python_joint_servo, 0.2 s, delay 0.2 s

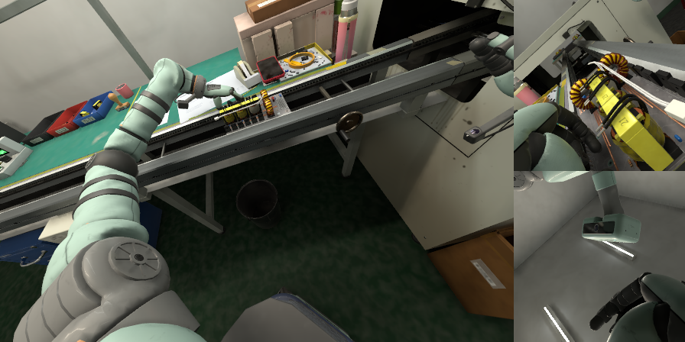R joints 86 37 -45 67 -135 -98 -139, 606 -7 959, 11 88 47, -84 -17 52, 9, tips 13 24 104, 13 55 105, 6 36 62. L joints 39 83 3 76 143 -88 -22, 596 461 780, 6 -21 -98, -70 68 -19, 11, tips 14 -23 90, 15 -56 92, 5 -37 62. Torso joints 44. Camera 288 55 1102, 35 51 -79, 55 -79 -27
right.servo_j([1.495, 0.649, -0.791, 1.176, -2.348, -1.710, -2.421])
right.gripper.move(0.009)
right.move_thumb(0.013, 0.024, 0.104)
right.move_index(0.013, 0.055, 0.105)
right.move_middle(0.006, 0.036, 0.062)
left.servo_j([0.685, 1.440, 0.061, 1.321, 2.488, -1.534, -0.390])
left.gripper.move(0.011)
left.move_thumb(0.014, -0.023, 0.090)
left.move_index(0.015, -0.056, 0.092)
left.move_middle(0.005, -0.037, 0.062)
torso.move(0.044)

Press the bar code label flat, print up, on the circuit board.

right.servo_j([1.497, 0.649, -0.791, 1.175, -2.348, -1.708, -2.421])
right.move_thumb(0.013, 0.025, 0.104)
right.move_index(0.013, 0.056, 0.105)
left.servo_j([0.688, 1.443, 0.061, 1.319, 2.493, -1.538, -0.387])
left.gripper.move(0.012)
left.move_thumb(0.014, -0.021, 0.092)
left.move_middle(0.005, -0.036, 0.062)
